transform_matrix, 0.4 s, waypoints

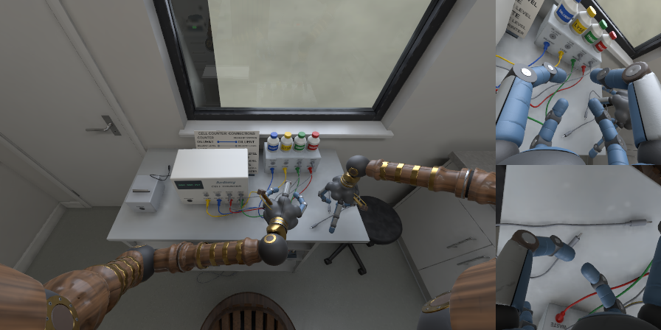R 578 -408 904, 0 1 -100, 34 94 0, 21, tips 0 -20 163, 146 0 157, 0 20 163, -146 0 157. L 530 -152 1079, 88 -29 -39, 38 -10 92, 57, tips 0 38 178, 38 0 179, 0 -38 179, -38 0 179. Base. Head 0 50. Camera 113 -3 1755, 64 0 -77, 0 -100 0
right matrix: -0.942 0.335 -0.004 0.578 0.335 0.942 0.005 -0.408 0.006 0.003 -1.000 0.904; gripper: 0.021; thumb: 0.000 -0.020 0.163; index: 0.146 0.000 0.157; middle: 0.000 0.020 0.163; ring: -0.146 0.000 0.157
left matrix: 0.301 0.378 0.875 0.530 0.953 -0.096 -0.286 -0.152 -0.024 0.921 -0.389 1.079; gripper: 0.057; thumb: 0.000 0.038 0.178; index: 0.038 0.000 0.179; middle: 0.000 -0.038 0.179; ring: -0.038 0.000 0.179
base: 0.000 0.000 0.000
head: 0.001 0.874

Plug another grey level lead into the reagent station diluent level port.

right matrix: -0.946 0.323 -0.004 0.566 0.323 0.946 0.004 -0.408 0.005 0.002 -1.000 0.834; ring: -0.146 0.000 0.158
left matrix: 0.301 0.378 0.876 0.530 0.953 -0.097 -0.286 -0.152 -0.023 0.921 -0.389 1.079; index: 0.038 0.000 0.178
